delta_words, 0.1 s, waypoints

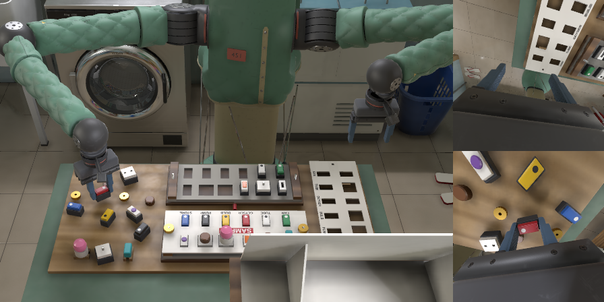R -331 1181 1095, 0 100 -1, -82 -1 -57, 41. L 412 1050 1187, 0 100 0, -100 0 -2, 90. Base. Camera 1232, 1 68 73, 100 -2 0

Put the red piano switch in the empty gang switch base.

R right 6 up 23 away 1 tipaway 0 close 9 L right 0 tipaway 0 B500501500
